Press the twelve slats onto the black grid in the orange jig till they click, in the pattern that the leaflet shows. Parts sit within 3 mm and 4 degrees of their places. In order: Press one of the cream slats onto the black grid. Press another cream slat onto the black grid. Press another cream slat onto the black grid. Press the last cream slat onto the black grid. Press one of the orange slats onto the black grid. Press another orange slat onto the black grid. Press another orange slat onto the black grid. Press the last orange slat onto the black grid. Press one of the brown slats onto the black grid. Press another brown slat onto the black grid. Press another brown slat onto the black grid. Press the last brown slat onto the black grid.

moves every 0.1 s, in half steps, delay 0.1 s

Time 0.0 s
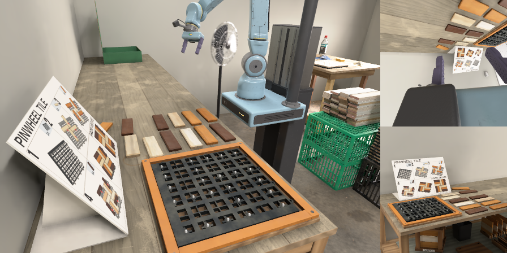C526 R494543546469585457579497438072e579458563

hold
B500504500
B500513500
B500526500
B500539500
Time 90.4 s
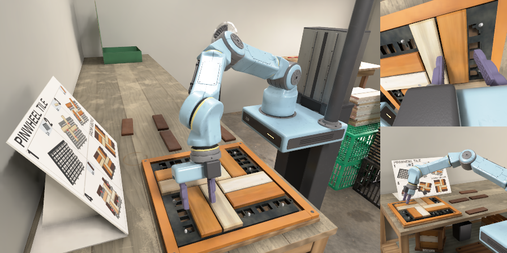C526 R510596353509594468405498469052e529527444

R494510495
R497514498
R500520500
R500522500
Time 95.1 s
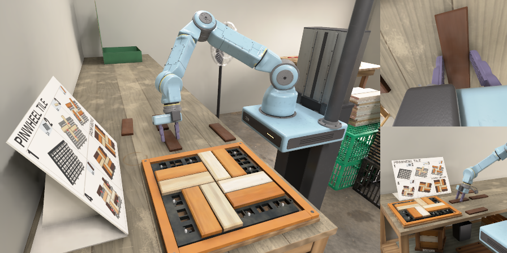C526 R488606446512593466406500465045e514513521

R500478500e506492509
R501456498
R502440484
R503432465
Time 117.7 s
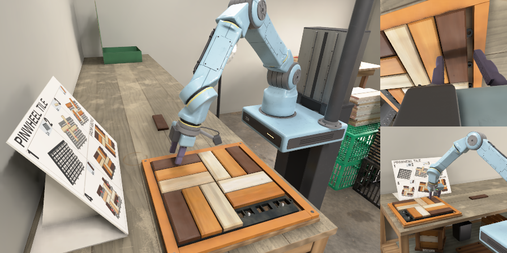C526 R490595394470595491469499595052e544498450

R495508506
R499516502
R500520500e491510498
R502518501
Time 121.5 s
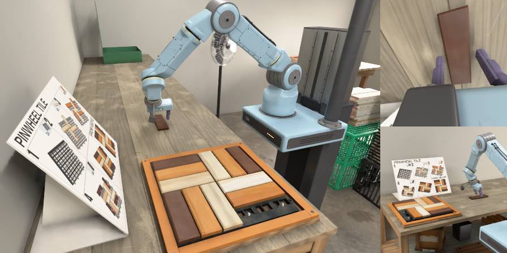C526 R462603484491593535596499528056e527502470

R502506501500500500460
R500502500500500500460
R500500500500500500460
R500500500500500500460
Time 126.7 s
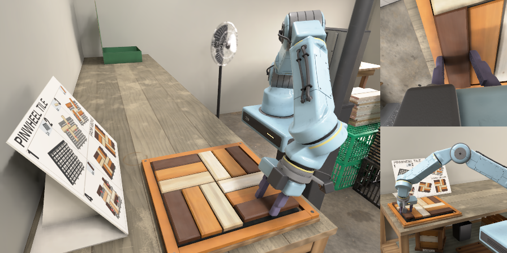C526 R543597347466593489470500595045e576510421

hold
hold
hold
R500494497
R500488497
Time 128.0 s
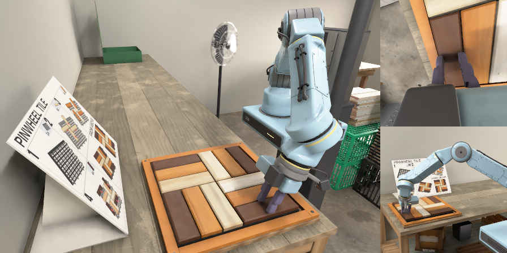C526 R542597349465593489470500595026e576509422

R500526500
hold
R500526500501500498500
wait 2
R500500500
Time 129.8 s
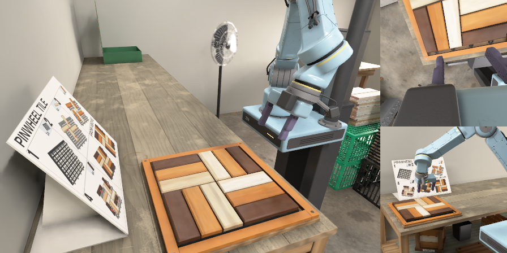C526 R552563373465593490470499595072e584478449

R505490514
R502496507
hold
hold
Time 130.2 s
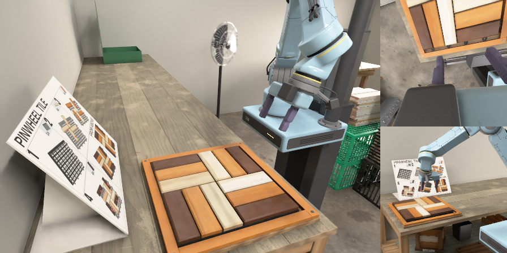C526 R553561377466593490470499595072e585475452

hold
hold
hold
hold
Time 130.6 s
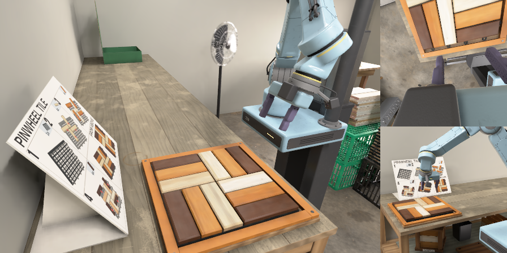C526 R553560377466593490470499595072e585475452

hold
hold
hold
hold
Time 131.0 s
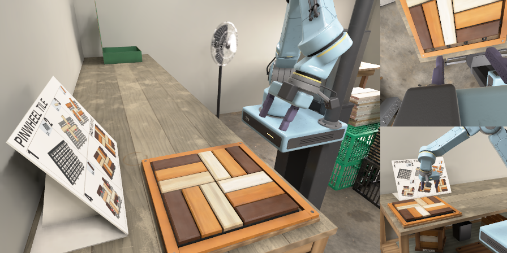C526 R553560377466593490470499595072e585475452

done
